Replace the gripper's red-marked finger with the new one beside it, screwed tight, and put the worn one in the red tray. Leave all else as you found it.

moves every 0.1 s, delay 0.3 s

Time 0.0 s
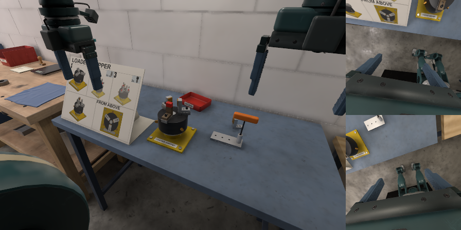C534 R549537309500600500584500446110e591513257 L441545347500600499585500447110e394508292 E533533

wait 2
R498500500500501501500
R494500500500502504500
R490501500501504506500e503499497
R487500499501506508500e504497495
R483499499500508511500e504497495
R479498498500510513500e505498495
R475497497499512516500e506498495
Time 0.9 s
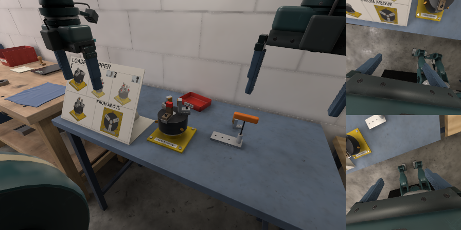C534 R546537309495600500583504444110e592513257 L441545347500600499585500447110e394508291 E533533

R472494496497514519500e507498493
R469491496495516521500e507498493
R467487495493518523500e508498492
R466481494490520526500e510498490
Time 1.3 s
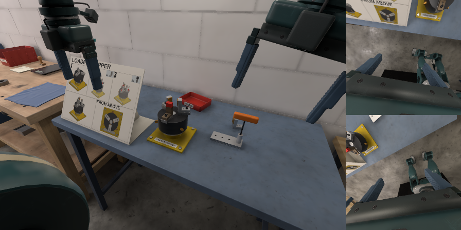C534 R539536309480598502574516435110e594512255 L441545347500600499585500447110e394508291 E533533

R465476494487523528500e510498489
R466471495483525530500e511498488
R469465497478526532500e511498488
R474460500473527534500e511498487
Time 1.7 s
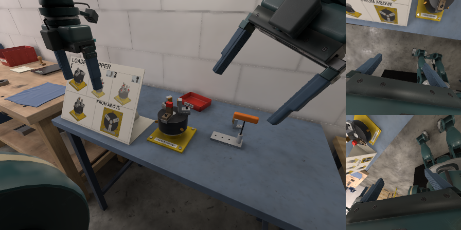C534 R524531306447585502544530415110e597511251 L441545347500600499585500447110e394508292 E533533

R480456504470527535500e511498486
R487453509466528537500e511499486
R496452514461528538500e512499485
R507455520458527540500e512499484
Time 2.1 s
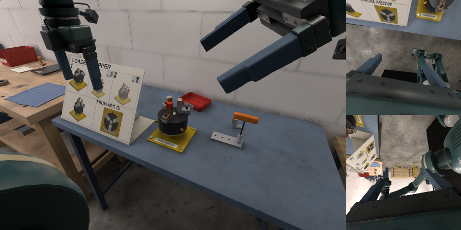C534 R511517305417555507498509400110e601510246 L441545347500600499585500447110e394508292 E533533

R517460526455526541500e511499484
R528466532452526543500e511500483
R537476535451525544500e510500483
R546489536451525546500
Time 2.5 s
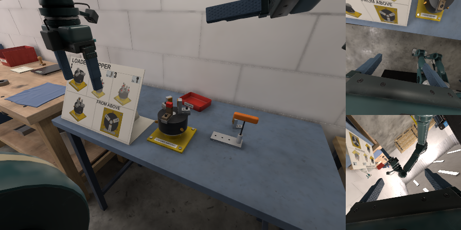C534 R509497311404513525472447420110e606509240 L441545347500600499585500447110e394508292 E533533

R554502536451526547500
R559516532452526547500
R563530526452527548500
R562544517454527548500
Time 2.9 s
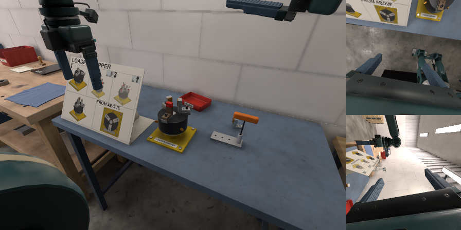C534 R524487325422486560505401485110e610509233 L441545347500600499585500447110e394508292 E533533

R560555507456529547500e508502483
R557564496457531545500e507501483
R550566483460532541500e506500482
R543570472461532538500e505501484
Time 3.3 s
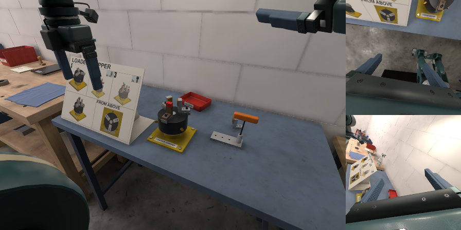C534 R546495335454495588563428529110e614509225 L441545347500600499585500447110e394508292 E533533

R536568463463532534500e505501485
R530565455465533531500e504501486
R523559448466532526500e503501487
R516552444468531522500
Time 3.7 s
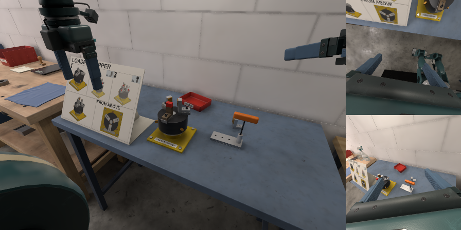C534 R570526330490539591599506508110e617510218 L441545347500600499585500447110e394508292 E533533

R511544442470529518500
R507536443472527515500
R504529446474524512500
R501523450476521509500
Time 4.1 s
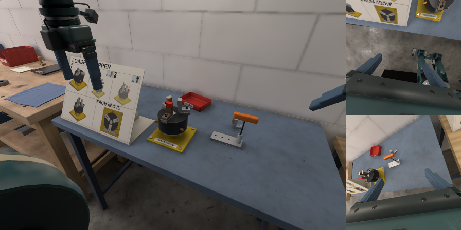C534 R579549312502574568585534460110e619511212 L441545347500600499585500447110e394508292 E533533

R500517454479518507500
R499512460482515505500
R499508466485512503500
R499505473487509502500
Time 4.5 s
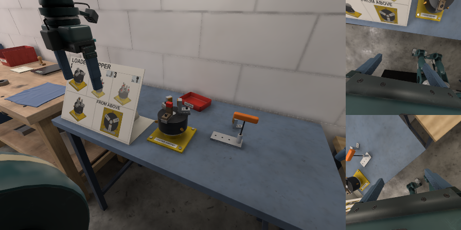C534 R582564286503596529552523418110e620513208 L441545347500600499585500447110e394508292 E533533

R499503481491507501500
R499502488494504501500
R500501494
hold
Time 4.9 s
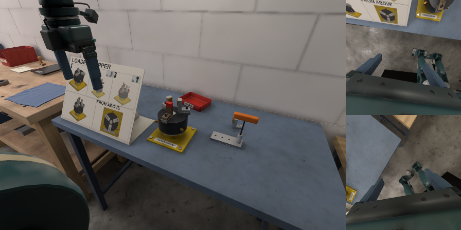C534 R582568271501600506535505406110e621513205 L441545347500600499585500447110e394508292 E533533

R500500500500500500500
hold
hold
hold
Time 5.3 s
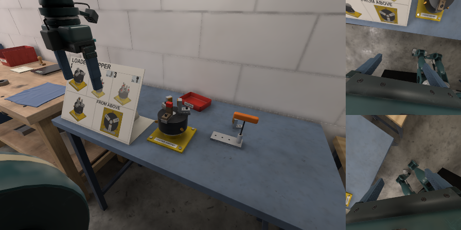C534 R581569268500600500531500405110e621513204 L441545347500600499585500447110e394508292 E533533

hold
L499501500500501498500
L497503500499502497500
L496505500499503496500
L497505500499504495500e493511498
L498506499499505493500e492513498
L498507499499506492500
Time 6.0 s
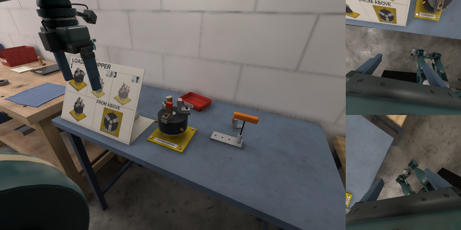C534 R581569268500600500531500405110e621513204 L441546347503600499584497445110e393510292 E533533

L500509500499507491500
L502511500499509490500
L505511500500511490500
L508511500500513489500e495526507
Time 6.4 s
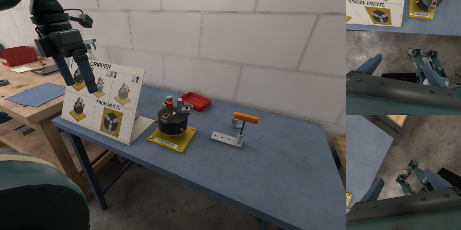C534 R581569268500600500531500405110e621513204 L440549346513599497578488439110e389516291 E533533

L512510500500514488500e497529510
L516510501501516488500e500530514
L521509501502517488500e503528516
L526507501503519488500e506527519
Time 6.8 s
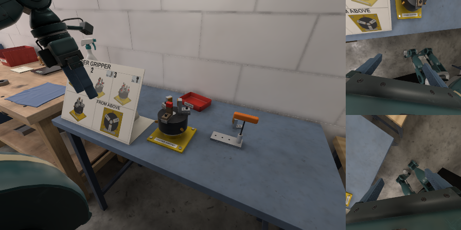C534 R581569268500600500531500405110e621513204 L442553347528596493564476427110e386526293 E533533

L531504500504521488500e509524521
L535502500505522489500
L542501499504523489500e519519528
Re499498500 L550499498502522489500e527516534
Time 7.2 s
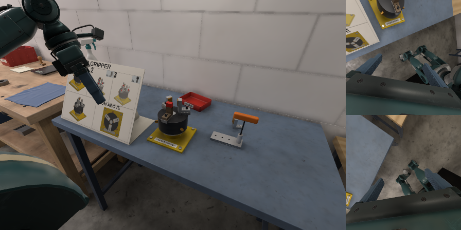C534 R581569268500600500531500405110e621513204 L452556347542590487538470413110e387538299 E533533

L559497497499521490500e533510538
Re499499500 L566494493499521492500e542502540
Re499499500 L570492488499521495500e547494538
Re499500500 L567489483501519498500e549486533
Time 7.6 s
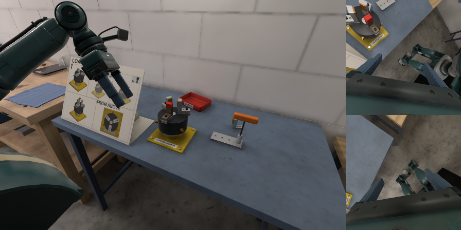C534 R581569268500600500531500405110e621513204 L468557347549584478507470405110e395547311 E533533

L563487480502518500500e549477527
L559487476504517503500e549471521
R500500500 L553488475507515505500e547465514
L547489475509513506500e547461508
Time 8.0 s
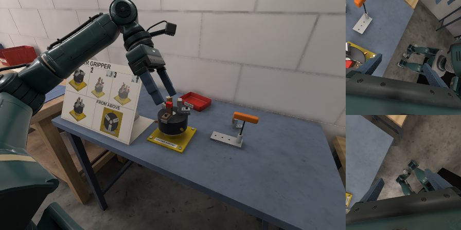C534 R581569268500600500531500405110e621513204 L499553341544581461473471408110e414544327 E533533

L541490477510511507500e543459501
L535491479511509508500e540458495
L530492482511508508500e536459490
L525493484512506508500e533460486
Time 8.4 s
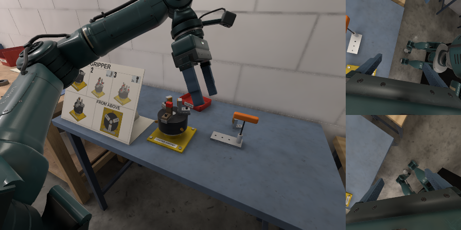C534 R581569268500600500531500405110e621512204 L520548331529588461456476413110e435530334 E533533

L521495488513504507500e528463483
L517495491513503507500e525466481
L513495494511501507500e521470481
L510495496510500506500e517474481
